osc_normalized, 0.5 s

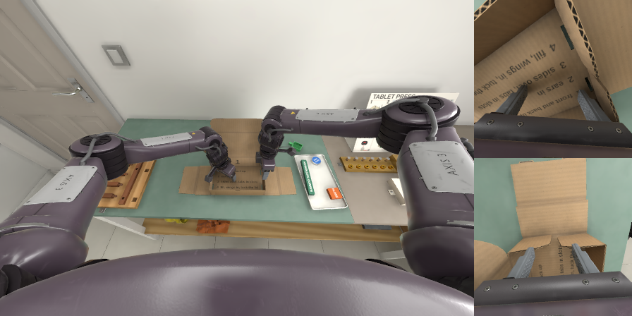R 493 -121 85, -2 0 -100, -100 1 2, 65. L 512 55 16, 14 -10 -98, 58 81 0, 88. Base. Head 0 54. Camera 121 1 695, 58 0 -81, 0 -100 0

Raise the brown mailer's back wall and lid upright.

[-0.013, 0.001, -0.061, 0.011, -0.042, -0.003, 0.03, -0.002, 0.001, 0.001, 0.000, 0.000, 0.000, -0.61, 0.000, 0.000, 0.000, 0.000, 0.000]
